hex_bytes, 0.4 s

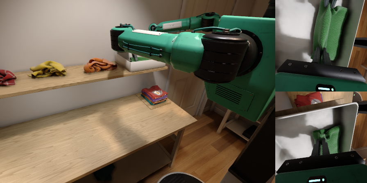R 126 313 1099, -3 98 -18, 51 -14 -85, 7. L 5 317 1027, 33 94 4, 50 -13 -85, 9. Base. Camera 757, 3 51 86, 100 -7 0

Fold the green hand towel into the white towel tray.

7EA6B17797DE800806F5382A6B27817E77FA7FBF54800800800
